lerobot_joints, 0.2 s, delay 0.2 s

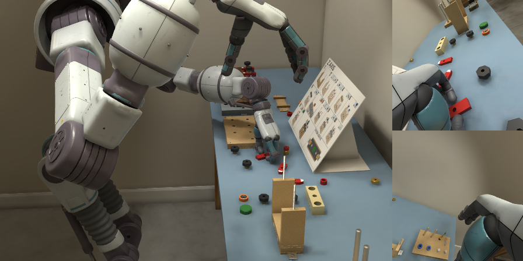R joints 32 70 34 117 69 -112 24, 470 -601 1352, 1 1 -100, 96 -26 1, 119, tips 21 -14 152, 30 130 154, 6 130 155. L joints 39 35 -43 106 57 -65 -24, 577 56 799, -1 0 -100, -39 92 1, 16, tips 24 -32 134, 26 -83 135, 9 -55 93. Torso joints 530. Base. Camera 331 -1613 1696, 0 91 -42, 100 -2 -3
{"right_j1.pos": 32.4, "right_j2.pos": 69.8, "right_j3.pos": 34.3, "right_j4.pos": 116.6, "right_j5.pos": 69.0, "right_j6.pos": -112.2, "right_j7.pos": 24.3, "right_grip.pos": 100, "right_thumb_x.pos": 21.3, "right_thumb_y.pos": -13.6, "right_thumb_z.pos": 151.9, "right_index_x.pos": 29.9, "right_index_y.pos": 129.6, "right_index_z.pos": 153.6, "right_middle_x.pos": 5.8, "right_middle_y.pos": 130.3, "right_middle_z.pos": 154.5, "left_j1.pos": 39.5, "left_j2.pos": 34.9, "left_j3.pos": -43.2, "left_j4.pos": 106.0, "left_j5.pos": 56.9, "left_j6.pos": -65.0, "left_j7.pos": -24.3, "left_grip.pos": 14, "left_thumb_x.pos": 24.1, "left_thumb_y.pos": -32.2, "left_thumb_z.pos": 133.5, "left_index_x.pos": 25.6, "left_index_y.pos": -83.4, "left_index_z.pos": 134.8, "left_middle_x.pos": 8.8, "left_middle_y.pos": -54.6, "left_middle_z.pos": 92.9, "t1.pos": 529.9, "forward.pos": 0.0, "left.pos": 0.0, "turn_left.pos": 0.0}

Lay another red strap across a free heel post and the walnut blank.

{"right_j1.pos": 32.4, "right_j2.pos": 69.8, "right_j3.pos": 34.3, "right_j4.pos": 116.5, "right_j5.pos": 69.1, "right_j6.pos": -112.2, "right_j7.pos": 24.3, "right_grip.pos": 100, "right_thumb_x.pos": 21.2, "right_thumb_y.pos": -13.5, "right_thumb_z.pos": 151.9, "right_index_x.pos": 30.0, "right_index_y.pos": 129.5, "right_index_z.pos": 153.6, "right_middle_x.pos": 5.7, "right_middle_y.pos": 130.2, "right_middle_z.pos": 154.5, "left_j1.pos": 39.4, "left_j2.pos": 34.8, "left_j3.pos": -43.3, "left_j4.pos": 105.8, "left_j5.pos": 56.7, "left_j6.pos": -64.8, "left_j7.pos": -24.5, "left_grip.pos": 11, "left_thumb_x.pos": 24.1, "left_thumb_y.pos": -36.3, "left_thumb_z.pos": 133.5, "left_index_x.pos": 25.7, "left_index_y.pos": -81.2, "left_index_z.pos": 135.4, "left_middle_x.pos": 8.5, "left_middle_y.pos": -54.3, "left_middle_z.pos": 92.4, "t1.pos": 529.6, "forward.pos": -0.1, "left.pos": 0.1, "turn_left.pos": 0.0}
